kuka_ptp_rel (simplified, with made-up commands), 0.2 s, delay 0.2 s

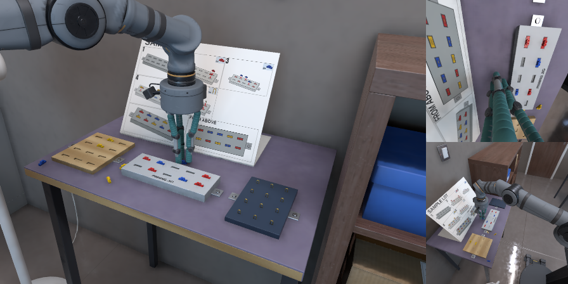R joints 14 5 79 32 -23 80 2, 705 -215 21, 2 -1 -100, -70 -72 -1, 15. Torso joints 772. Base. Camera 88 -580 441, 81 37 -46, 43 -90 4

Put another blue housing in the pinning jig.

PTP_REL {A1 -0.05, A2 0.07, A3 -0.10, A4 0.20, A5 0.05, A6 -0.13, A7 0.03}
